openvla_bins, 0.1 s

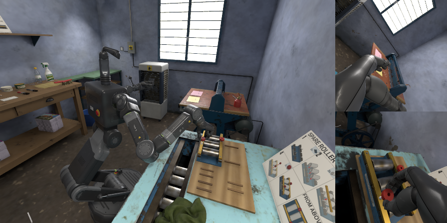R 215 159 949, -3 91 41, 90 -15 40, 22, tips 15 26 124, 24 64 126, 6 62 125, -10 43 56, -22 41 51. L -155 -266 1507, 99 -4 -10, -7 38 -92, 96, tips 15 12 123, 21 -106 124, 4 -106 125, -13 -107 122, -28 -104 102. Base. Camera 651, 3 -91 -42

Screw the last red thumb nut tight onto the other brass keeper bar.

128 129 128 128 127 128 18 128 128 128 128 128 128 128 128 128 128 128 128 128 128 128 128 128 128 128 128 128 255 128 128 128 128 128 128 128 128 128 128 128 128 128 128 128 128 128 128
